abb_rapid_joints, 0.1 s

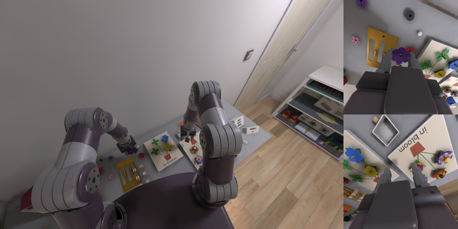R joints 10 30 37 100 0 14 7, 391 -247 111, -1 0 -100, -28 -96 0, 58. L joints -9 30 43 89 -2 18 34, 417 133 105, 1 1 -100, 39 -92 -1, 45. Torso joints 820. Base. Head -17 50. Camera 17 -23 872, 62 -19 -77, -30 -96 0
T_ROB_R: MoveAbsJ [10.0,30.1,36.8,99.6,-0.2,13.8,6.6], vmax, fine, tool0;
T_ROB_R: g_MoveTo 58.0;
T_ROB_L: MoveAbsJ [-9.2,29.9,42.6,89.5,-1.8,17.8,33.7], vmax, fine, tool0;
T_ROB_L: g_MoveTo 45.4;
Set_torso [820.0];
Set_base [0.0,0.0,0.0];
Set_head [-17.2,49.8];

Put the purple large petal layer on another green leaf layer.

T_ROB_R: MoveAbsJ [10.0,30.1,36.8,99.6,0.0,13.8,6.4], vmax, fine, tool0;
T_ROB_L: MoveAbsJ [-14.9,31.5,41.4,87.5,0.0,19.3,28.3], vmax, fine, tool0;
T_ROB_L: g_MoveTo 45.0;
Set_base [-0.1,0.1,0.0];
Set_head [-17.1,49.8];
